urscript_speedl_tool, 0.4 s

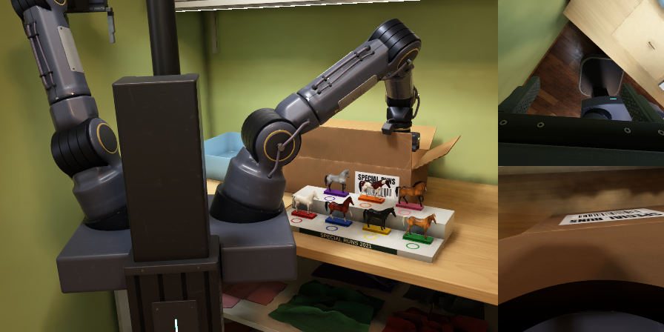R 405 469 1370, -3 100 -4, -86 0 52, 31. L -446 61 1437, 0 100 0, 100 0 4, 110. Base. Camera 565, -1 30 95, 100 4 0

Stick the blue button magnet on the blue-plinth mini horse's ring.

speedl(in_tool([0.000, 0.000, 0.000, 0.00, 0.00, 0.00]), a=5) # right
rq_move(207) # right
speedl(in_tool([0.000, 0.000, 0.000, 0.00, 0.00, 0.00]), a=5) # left
rq_move(0) # left
set_base([0.000, 0.000, 0.000])
